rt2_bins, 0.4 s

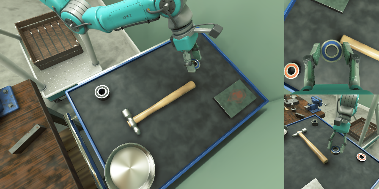R 1036 482 1049, 57 30 -76, 47 -88 0, 51. Camera 1153 128 1467, -25 26 -93, 54 83 9

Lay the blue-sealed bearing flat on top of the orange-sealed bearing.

0 68 168 125 128 127 142 145
